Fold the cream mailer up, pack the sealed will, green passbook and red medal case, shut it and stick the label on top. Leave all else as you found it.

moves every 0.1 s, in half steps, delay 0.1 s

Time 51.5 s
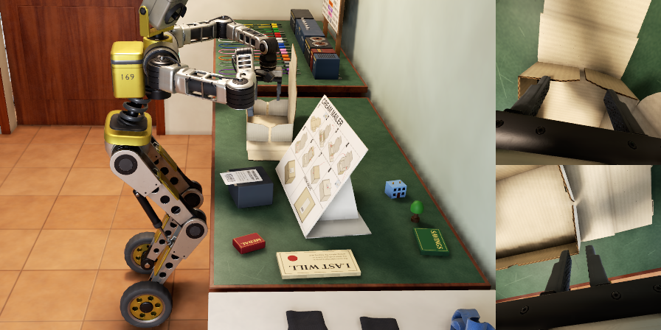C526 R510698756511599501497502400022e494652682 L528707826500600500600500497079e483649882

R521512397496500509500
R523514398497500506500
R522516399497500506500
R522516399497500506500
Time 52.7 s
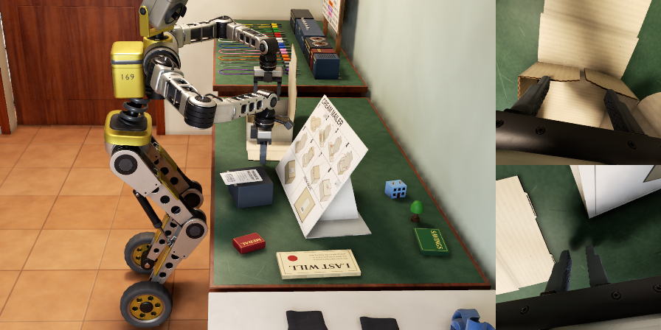C526 R518722711500600497497497400022e469657662 L528707826500600500600500497079e483649882

hold
R503500501
hold
R503504501498500501524
R505512501
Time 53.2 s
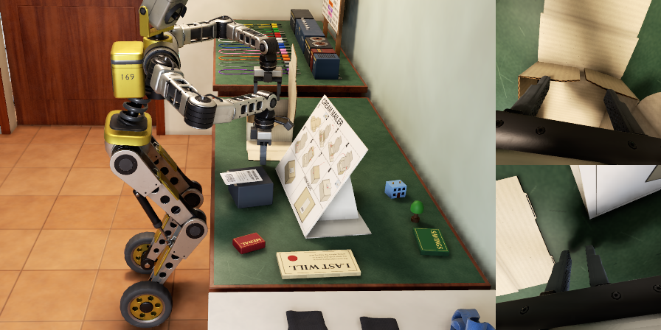C526 R519721711500600497497497400024e469658662 L528707826500600500600500497079e483649882

R508518502
R511518503500498500500
R508514509
R504508519
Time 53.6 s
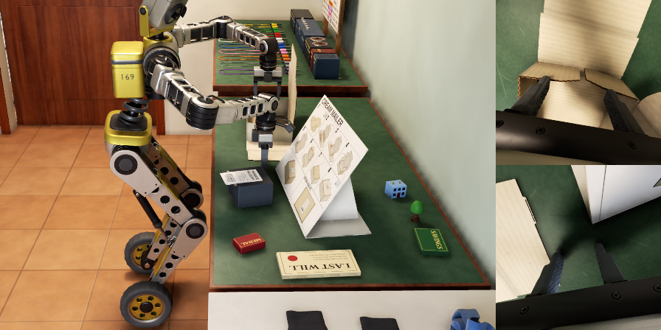C526 R520725712500600496497496400046e471659663 L528707826500600500600500497079e483649882

R502496520
R501482513
R502468515504500500500e501484497
R501460518509500499500
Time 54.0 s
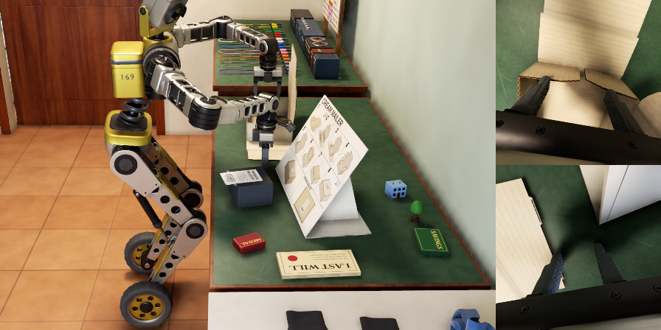C526 R520723713500600495497495400045e472658664 L527707826500600501600500497079e483649882

R502456527513498499500
R502454534513498499500
R503462545518500499500
R502476555523500500500
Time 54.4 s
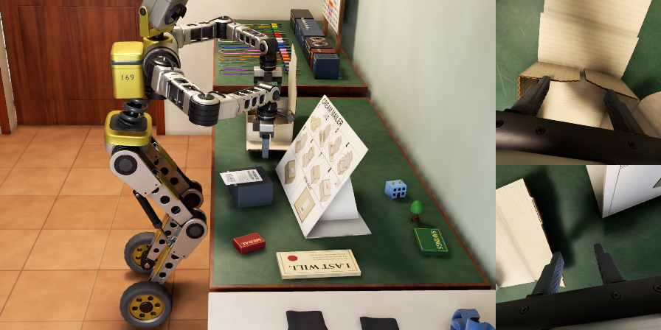C526 R520713717500600502498502400045e472655663 L527707825500600501600500497079e483649882

R502498559528500500500
R502520559532500500500
R502526547530500499500
R501526534522500498500
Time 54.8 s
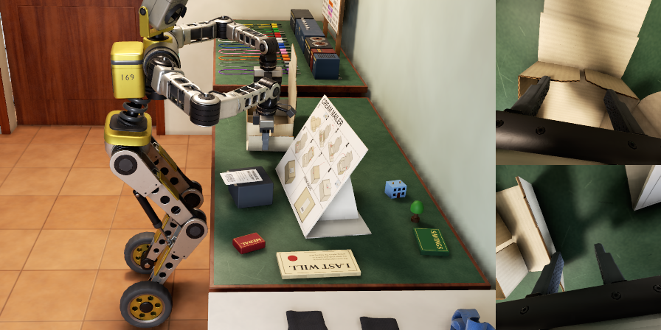C526 R521713728500597523498523403046e471657663 L527707826500600500600500497079e483649882

R501508534518500499500
R502478538519500500500
R501458553517500501500
R502450566516500500500
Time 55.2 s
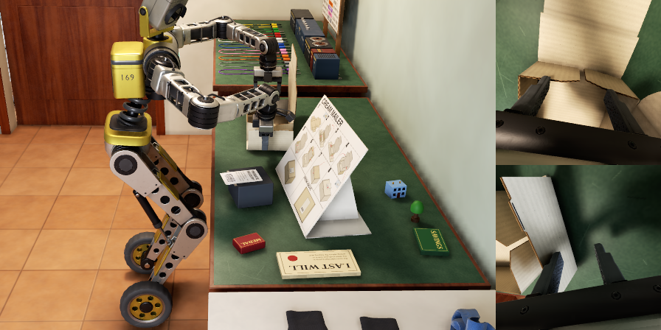C526 R521712736501593536498536407046e472658664 L527707826500600500600500497079e483649882

R504460581512500500500
R503476596e559498542
R505494595e563500548
R504510577e549512543
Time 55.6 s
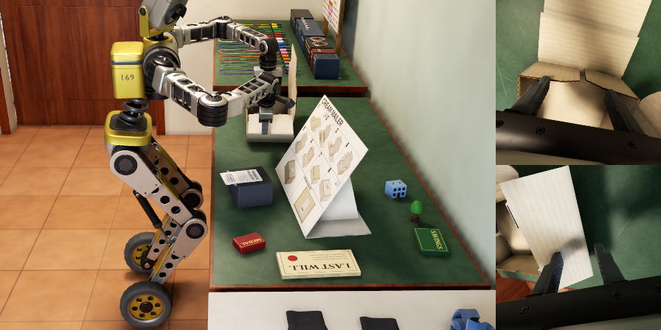C526 R521705754501591542498542409046e483658672 L527707825500600500600500497079e483649882

R503518556499500498500e536514537
R502520543494500494500
R504522530487500489500
R505522516478500483500
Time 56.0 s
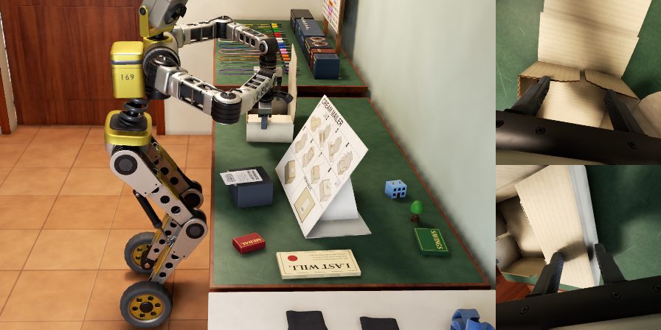C526 R522707765504592540499540408047e490660679 L527707825500600500600500497079e483649882

R508522505473502479500
R512524500471504478500
R513528499470506476500
R516530500471506475500
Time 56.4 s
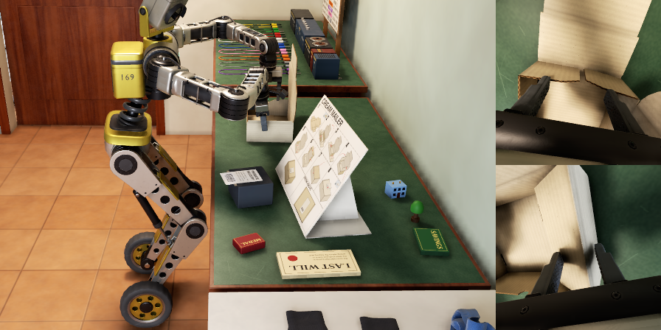C526 R523712766519596521502521402047e496659686 L527707825500600500600500498079e483649882

R518530494473508474500
R518528487474508471500
R513520487481506476500
R507510496491504489500
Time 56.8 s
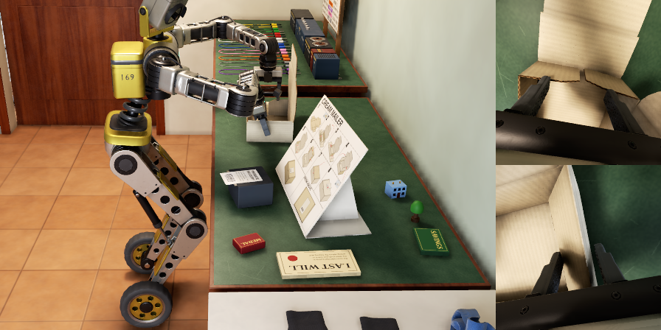C526 R526717765539592501499502400047e500660693 L527707825500600500600500498079e483649882

hold
hold
R502502499
R501504495500500500462
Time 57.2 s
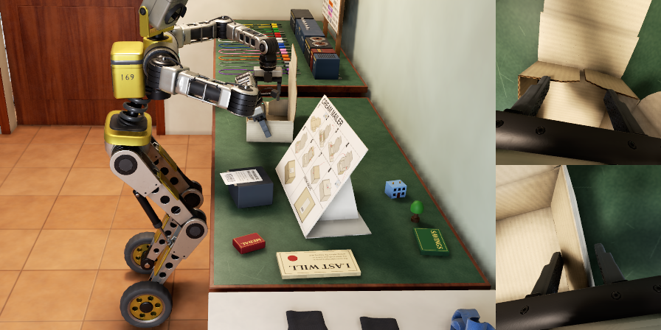C526 R526718765542591499497500400047e500660694 L527707825500600500600500498079e483649882

R501508486499500498500
R500512481
R501516495
R501522497
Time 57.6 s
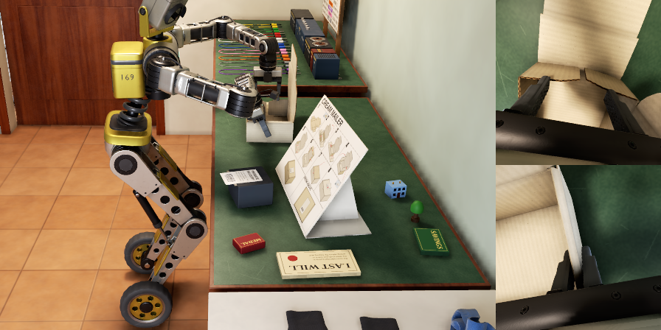C526 R526718762543590499498500400011e499661691 L527707825500600500600500498079e483649882

R502532496
R501544497499500503497
R501556497
R501554497
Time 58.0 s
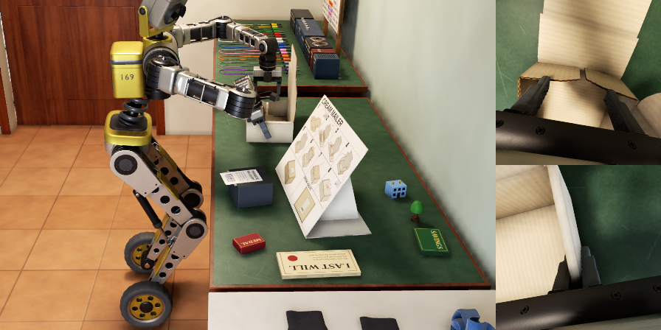C526 R527721762544590500498500400009e498662691 L527707825500600500600500498079e483649882

R499552498
R499550498
hold
hold
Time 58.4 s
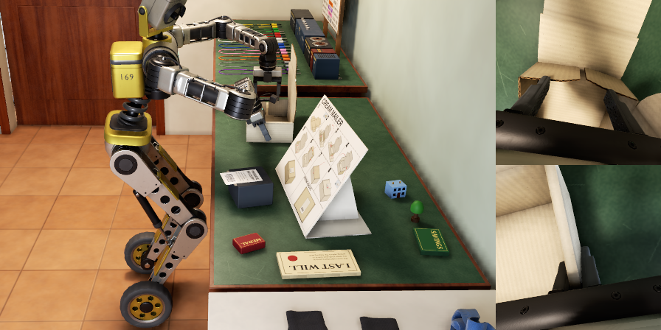C526 R526722762543590499498500400009e498663691 L527707825500600500600500498079e483649882

hold
R502530499 L497498515500502500467
R502518499 L497470530500508500500
R502514499 L503462540501518497500
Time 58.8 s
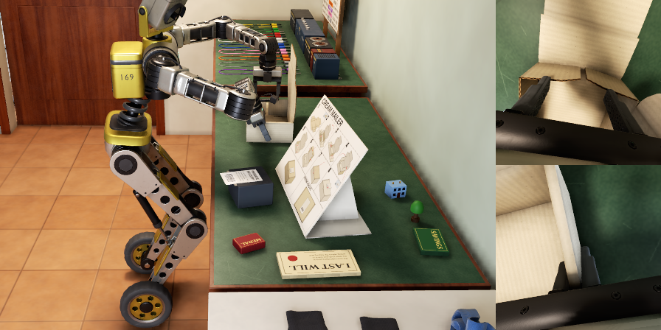C526 R526723762542591499498500400009e498663691 L526706827499600500600501496049e481648884

L499476542499530498500
L499492545500536500500
L499498545500536500500
L498500543500536500500e478496522
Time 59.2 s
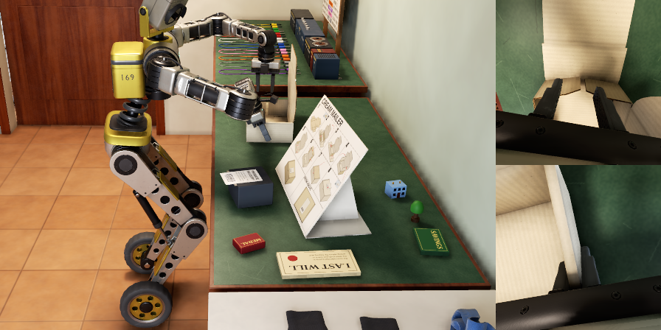C526 R526723762542591499498500400009e498663691 L526701837500600500597500474046e476647890

L498502543500536500500e475492524
L499504542500536500500e479496519
L498506540501536502500
L498508540503536501500
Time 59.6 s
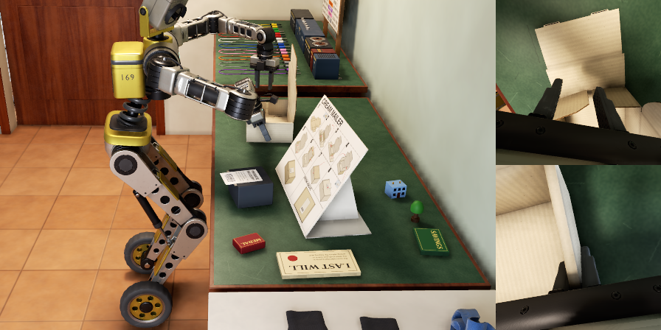C526 R526723762542591499498500400009e498663691 L525701846500600500586500450046e471646894

L500512539503536501500
L501514537501538502500
L501514537501536502500
L501514537500536500500
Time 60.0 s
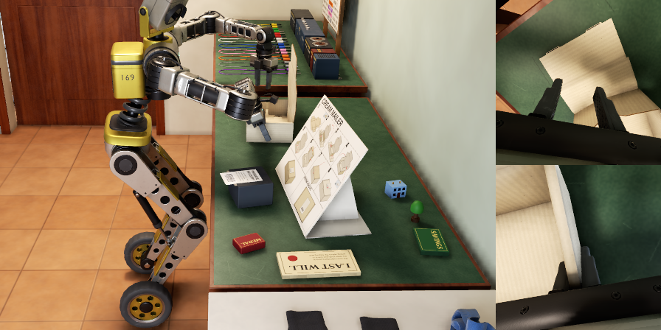C526 R526723762542591499498500400009e498663691 L525703854499600501569501428046e467648897

L501514537500536500500
L501514537503536501500
L501514537503536501500
L501514537501536502500
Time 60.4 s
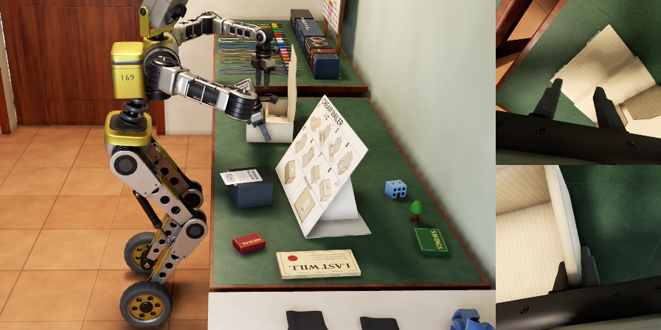C526 R526723762542591499498500400009e498663691 L524706862500600502548502412046e464649900

L501514537501536502500
L501514537501538502500
L501514537503538501500
L501516537502536499500
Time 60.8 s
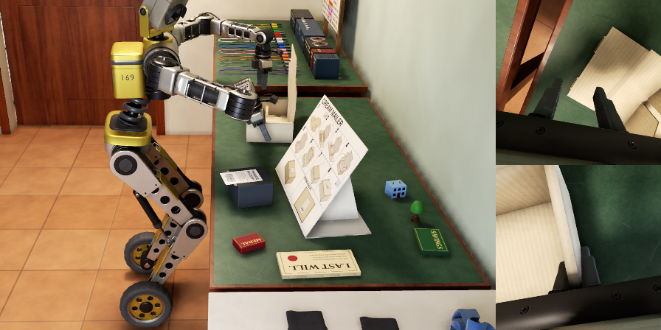C526 R526723762542591499498500400009e498663691 L524709870499600503522503403046e461651902

L501526534500534500500e485504509
L501552530501528502500e495508503
L501572518501518502500
L501554509500510500500
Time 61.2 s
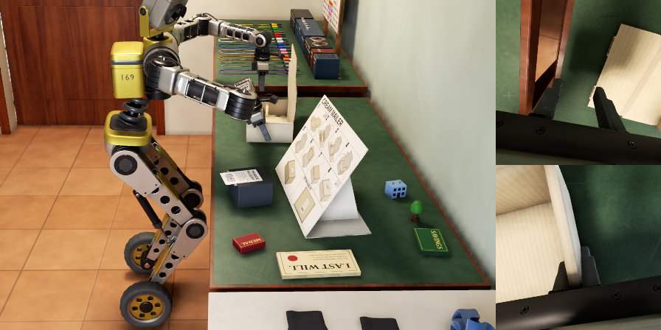C526 R526723762542591499498500400009e498663691 L524717876500600504500504400046e459653903

L501522502
L502502499
hold
L502502499
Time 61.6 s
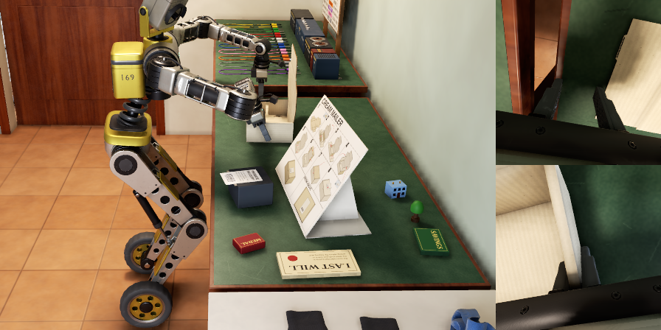C526 R526723762542591499498500400009e498663691 L524721877500600503497503400046e459654903

L499508498
L499514498
L499518498
L497518495
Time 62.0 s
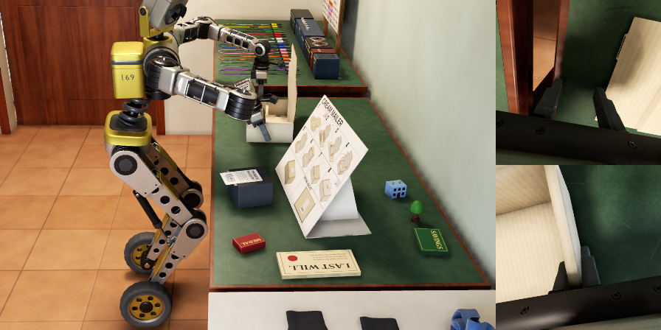C526 R526723762542591499498500400009e498663691 L524724877500600503497503400046e459655903

L498512485
L499504479
L501488483
L501474483
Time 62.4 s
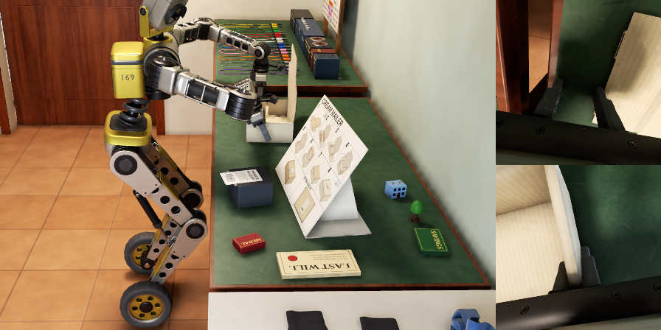C526 R526723762542591499498500400009e498663691 L523724875500600505498505400045e460655903

L502464480494500501500
L502460476488500500500
L501456467486500499500
L501456458484500500500
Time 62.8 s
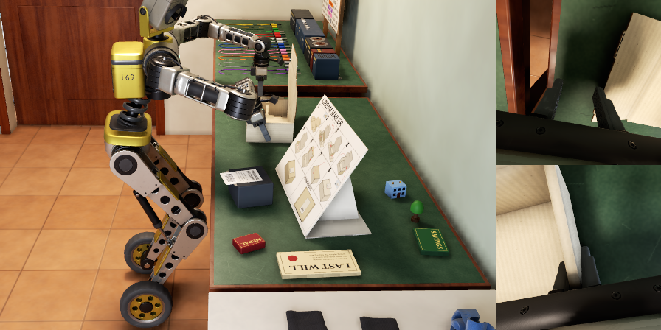C526 R526723762542591499498500400009e498663691 L523716872500600500498500400044e459653903

L500470449478500502500
L500488442473500502500
L499510440470500501500
L501524446469500499500e500510500
